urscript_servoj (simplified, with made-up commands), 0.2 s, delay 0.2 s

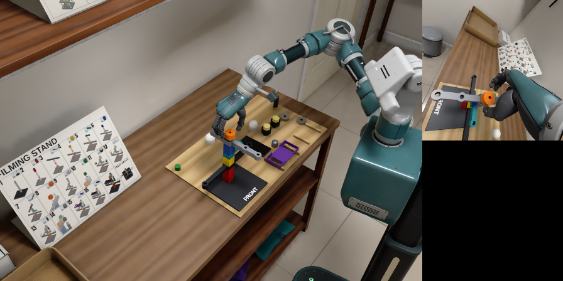R joints 114 40 -103 109 101 -50 11, 504 12 258, 1 -1 -100, 53 85 0, 47, tips 15 16 124, 23 78 125, 7 78 125, -10 41 66, -22 39 59. Torso joints 660. Base. Camera 53 933 1179, 36 -63 -69, -87 -50 1
servoj([1.9894, 0.6905, -1.8022, 1.8997, 1.7563, -0.8766, 0.1942])
rq_move(129)
set_thumb([0.015, 0.016, 0.124])
set_index([0.023, 0.078, 0.125])
set_middle([0.007, 0.078, 0.125])
set_ring([-0.010, 0.041, 0.066])
set_little([-0.022, 0.039, 0.059])
set_torso([0.660])
set_base([0.000, 0.000, 0.0000])

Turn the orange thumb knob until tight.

servoj([1.6568, 0.5892, -1.4224, 1.5744, 2.0979, -1.3101, -0.8188])
rq_move(128)
set_base([0.000, 0.000, 0.0001])
